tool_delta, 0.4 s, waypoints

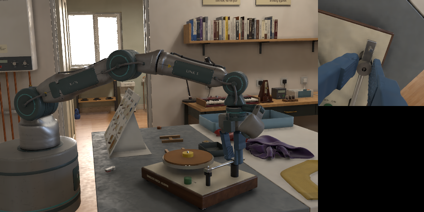R 242 352 1019, 3 100 -2, 59 -4 -81, 21. Base. Camera 460, 0 16 99, 100 3 0

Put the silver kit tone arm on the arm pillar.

R500500504500500500494
